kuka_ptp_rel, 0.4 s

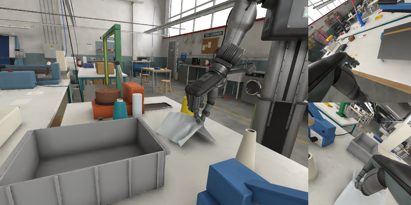R joints -2 15 123 -12 -93 44, 481 -409 101, 1 0 -100, 72 -70 1, 0, tips 19 46 147, 20 63 148, 8 54 75, -12 51 66, -26 50 60. L joints 33 13 97 10 -92 11, 729 265 231, 0 0 -100, -100 0 0, 114, tips 18 13 147, 25 -124 148, 5 -124 149, -15 -125 145, -33 -123 122. Torso joints 933. Camera 1018 -375 303, -90 -34 -28, -37 93 3

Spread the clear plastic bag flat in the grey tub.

R: PTP_REL {A1 -0.02, A2 0.19, A3 0.10, A4 0.17, A5 -0.10, A6 0.10}
